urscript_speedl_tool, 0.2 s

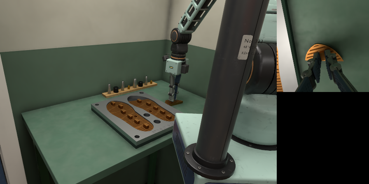R 185 394 891, 0 100 0, 66 0 75, 12. Base. Camera 1284, 2 39 92, 100 -5 0

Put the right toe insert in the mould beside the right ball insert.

speedl(in_tool([0.003, -0.004, -0.029, 0.00, 0.00, 0.00]), a=5)
rq_move(255)
set_base([0.000, 0.000, 0.00])
